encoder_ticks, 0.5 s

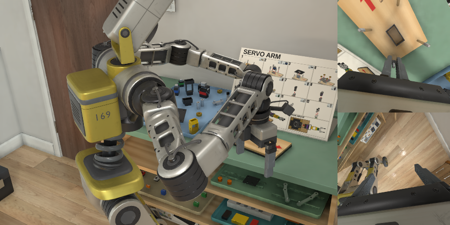R joints 98 110 -74 133 -75 109 -154, 220 -409 249, 0 0 -100, 0 -100 0, 110. L joints 81 8 -98 59 -93 78 -67, 531 32 50, 0 0 -100, -88 48 0, 13. Torso joints 413. Base. Camera -344 -1146 876, 37 81 -46, 90 -44 -6
3166,3298,1202,3566,1189,3286,292,110,2973,2137,936,2720,994,2935,1291,13,413,0,0,2048

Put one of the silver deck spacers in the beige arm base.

3166,3298,1202,3566,1190,3286,292,110,2972,2136,935,2721,993,2933,1292,33,413,0,0,2048
